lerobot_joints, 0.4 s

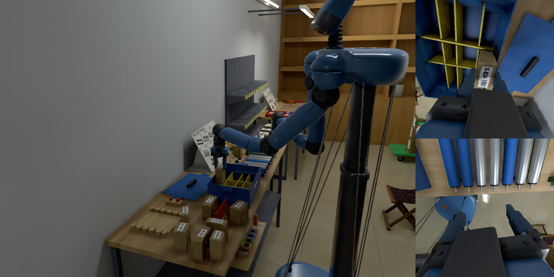R joints 42 -12 130 0 -113 -43, 285 -403 1017, 6 -5 -100, 0 -100 5, 94. L joints -27 36 64 4 -99 111, 581 -56 1017, -1 -7 -100, 99 -11 0, 41. Torso joints 824. Base. Camera 253 1554 1700, 23 -93 -30, -97 -23 -2
{"right_j1.pos": 42.3, "right_j2.pos": -11.8, "right_j3.pos": 129.5, "right_j4.pos": -0.1, "right_j5.pos": -113.3, "right_j6.pos": -42.5, "right_grip.pos": 100, "left_j1.pos": -26.9, "left_j2.pos": 36.3, "left_j3.pos": 64.4, "left_j4.pos": 3.9, "left_j5.pos": -99.2, "left_j6.pos": 111.1, "left_grip.pos": 44, "t1.pos": 823.7, "forward.pos": 0.0, "left.pos": 0.0, "turn_left.pos": 0.0}

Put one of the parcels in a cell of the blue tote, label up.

{"right_j1.pos": 42.3, "right_j2.pos": -11.8, "right_j3.pos": 129.5, "right_j4.pos": -0.1, "right_j5.pos": -113.3, "right_j6.pos": -42.5, "right_grip.pos": 100, "left_j1.pos": -29.7, "left_j2.pos": 35.0, "left_j3.pos": 60.0, "left_j4.pos": -0.8, "left_j5.pos": -92.5, "left_j6.pos": 113.1, "left_grip.pos": 40, "t1.pos": 823.7, "forward.pos": 0.0, "left.pos": -0.1, "turn_left.pos": 0.0}
